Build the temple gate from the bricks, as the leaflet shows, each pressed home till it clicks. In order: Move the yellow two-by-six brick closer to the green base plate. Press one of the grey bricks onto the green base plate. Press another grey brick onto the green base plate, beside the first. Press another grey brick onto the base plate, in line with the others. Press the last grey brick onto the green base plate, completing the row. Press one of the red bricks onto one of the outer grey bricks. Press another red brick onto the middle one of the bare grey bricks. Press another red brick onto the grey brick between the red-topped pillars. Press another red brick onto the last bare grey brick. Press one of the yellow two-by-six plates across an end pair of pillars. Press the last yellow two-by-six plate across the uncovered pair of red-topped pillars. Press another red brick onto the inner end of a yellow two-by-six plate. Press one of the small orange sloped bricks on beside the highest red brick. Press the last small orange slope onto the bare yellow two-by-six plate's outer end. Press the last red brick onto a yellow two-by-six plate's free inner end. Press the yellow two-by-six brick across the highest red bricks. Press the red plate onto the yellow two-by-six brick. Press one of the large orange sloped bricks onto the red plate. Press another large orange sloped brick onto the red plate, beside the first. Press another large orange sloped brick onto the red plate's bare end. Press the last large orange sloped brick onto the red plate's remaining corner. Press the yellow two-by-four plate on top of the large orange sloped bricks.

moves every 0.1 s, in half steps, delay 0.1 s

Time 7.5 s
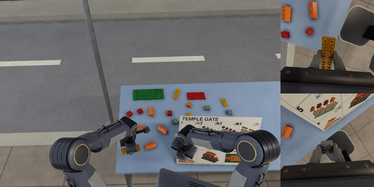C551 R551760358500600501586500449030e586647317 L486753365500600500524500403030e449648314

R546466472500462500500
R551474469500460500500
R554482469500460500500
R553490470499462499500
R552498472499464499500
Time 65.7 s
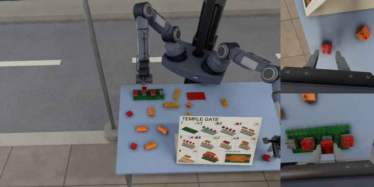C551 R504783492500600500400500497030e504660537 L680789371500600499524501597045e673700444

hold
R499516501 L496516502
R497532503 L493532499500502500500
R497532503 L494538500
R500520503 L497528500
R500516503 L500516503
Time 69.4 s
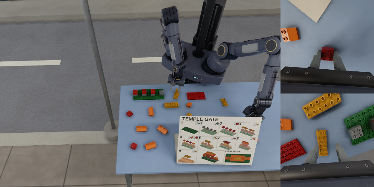C551 R561788493500600500406500534045e541656516 L665795427500600499445501584030e670666462

L394490546503460500500
R500500503 L392488536503460500500
L390488529500460500500
L390488520500460500500
L390488515500460500500
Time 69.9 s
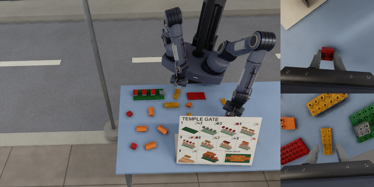C551 R563789493500600500406500535045e546657514 L638792437501600500419501559030e648660461

L390488512501460501500
L387486512499460501500
L386486510499460501500
L387486509500460500500
L390488509501460501500
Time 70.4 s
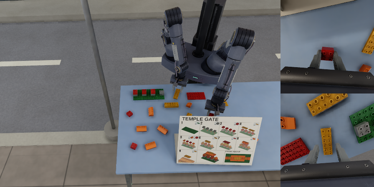C551 R563788493500600500406500535045e546657514 L609789439500600500404500527030e625658465

L393488509500462500500
L410490508499468501500
L429490508499476501500
L463494504501486501500
hold
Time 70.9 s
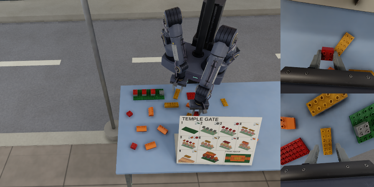C551 R563788493500600500406500535045e546657514 L586787441500600500400500499030e607659472

hold
hold
hold
hold
R501520501
R503542503
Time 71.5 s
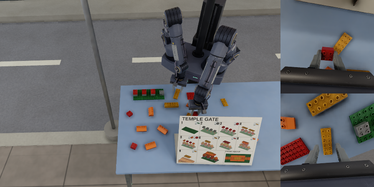C551 R563789493500600500406500535045e545657514 L586787441500600501400500498030e607660473

R502546504
R500534503
R500520503
hold
R500500500
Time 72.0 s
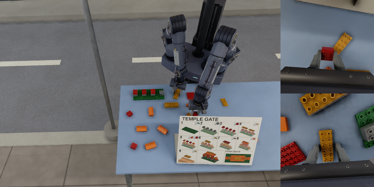C551 R564798493500600500406500535045e551663507 L586787441500600501400500498030e607660473

hold
R501498501499500499460
R500498503499500499460
R499498501500500500460
hold
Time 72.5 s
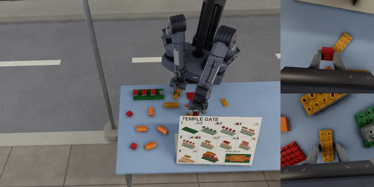C551 R563798493501600500406501535040e551663507 L586787441500600501400500498030e607660473

R501500501500500500467
hold
R500496503500502500500
R499476501500504500500
R494452500500510500500
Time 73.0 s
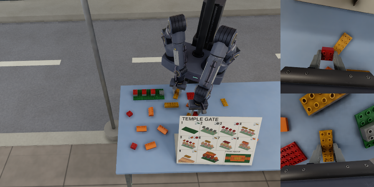C551 R563797493500600500407500536031e551663507 L586787441500600501400500498030e607660473

R473434497500520500500
R449434493500530500500
R422450487500536500500 L499498501499500499500
R408472484500538500500 L496498504
R402490482500536500500e431504520 L482498522
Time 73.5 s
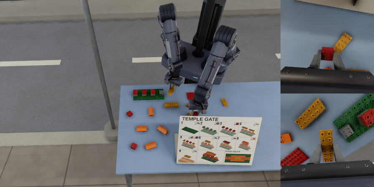C551 R551783491501600500418501557031e538654520 L585787441500600500400500498030e606660473

R399496482500538500500 L464496541
R400500483500538500500 L445494561
R398500483500538503500 L431492576
R399498482500536503500 L423492581
R398498480500536500500 L422492583
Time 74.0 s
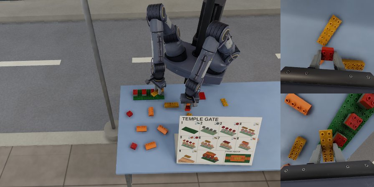C551 R525783486500600500441500581031e522655524 L573786454501600500400501498030e599658481

R398498480500538500500 L420492584
R400500480499538501500 L420492584
R402500482499536501500 L423492584
R399500482500536500500 L423492584
R402506482500536500500 L425492583
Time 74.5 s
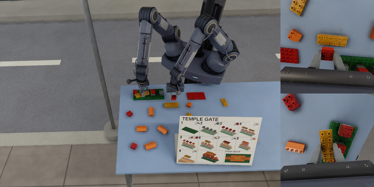C551 R498783481501600500470501596031e512660526 L552784476501600500400501498030e588659498

R407514481499536501500 L426492579
R430526486499532501500 L438492565
R456532491500524503500 L455494551
R481522496 L475496529
R496508499499504501500
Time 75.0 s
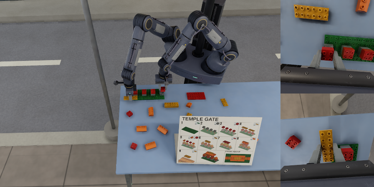C551 R480789477500600500497500600031e504669522 L536783493501600500400501498030e581662512

hold
R504498501500500500500
hold
hold
R506496500
R507496498 L504500498
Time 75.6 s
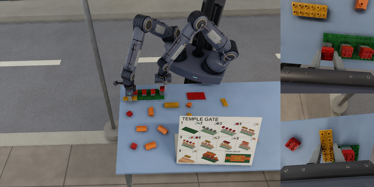C551 R480789477500600500498500600031e504670522 L536782493501600500400501498030e580662513

hold
hold
hold
L503500506499498501500
L503506506
L503518506500498500500
